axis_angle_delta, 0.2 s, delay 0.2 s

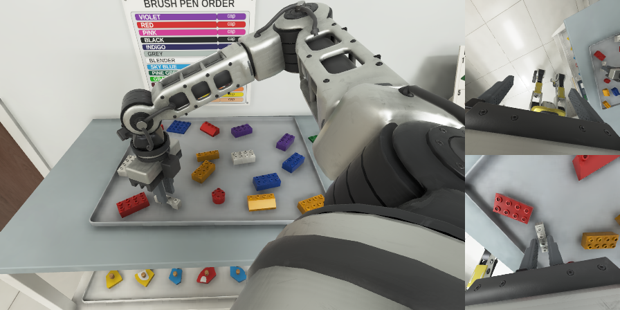R 413 -245 43, 0 0 -100, 27 -96 0, 19. L 374 153 388, 0 0 -100, 0 -100 0, 110. Base. Head -53 41. Camera 91 -68 443, 45 -61 -65, -80 -60 0

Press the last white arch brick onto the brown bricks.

right position: 0.0 0.0 -0.7; rotation: -0.09 -0.98 0.18 0.1
left position: 0.0 0.0 0.0
head: 0.1 0.0
